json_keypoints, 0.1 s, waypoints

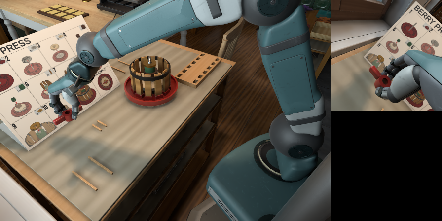R 471 443 135, -7 9 -99, 81 59 0, 22, tips 15 29 124, 23 67 125, 6 65 125. Base. Camera -62 453 572, 61 -40 -68, -54 -84 0
{"arm": {"points": [479.2, 431.7, 254.0, 454.0, 430.8, 134.8, 487.6, 455.4, 134.8], "thumb": [15.3, 29.1, 124.1], "index": [23.4, 66.8, 125.3], "middle": [5.9, 64.9, 125.0]}, "base": [0.0, 0.0, 0.000]}

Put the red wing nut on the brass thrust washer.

{"arm": {"points": [502.3, 357.0, 327.0, 483.3, 363.0, 207.9, 507.6, 376.5, 207.9], "thumb": [16.2, 40.4, 121.2], "index": [22.9, 61.1, 123.9], "middle": [5.7, 59.5, 123.0]}, "base": [0.4, 0.0, -0.001]}
